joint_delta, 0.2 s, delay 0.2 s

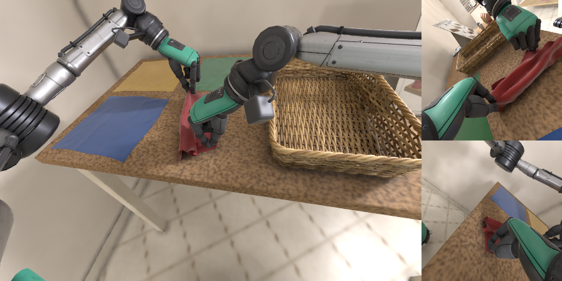R joints 116 15 -90 94 110 -53 -24, 462 160 815, -1 6 -100, -14 99 6, 0, tips 11 47 123, 16 53 126, 7 45 63, -10 43 56, -22 42 51. L joints 103 52 -67 68 113 -89 -64, 630 284 838, 0 0 -100, -15 99 0, 0, tips 16 -40 126, 18 -54 126, 7 -45 63, -10 -43 56, -22 -42 51. Torso joints 83. Base. Head 22 28. Camera 241 35 1098, 59 33 -73, 35 -93 -14

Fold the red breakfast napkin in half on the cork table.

R507547490551504503503500t509532482i507467480m500500500r500500500l500500500 L510503506480500478487500t500482494i501516494m500500501r500500500l500500500 B500500500
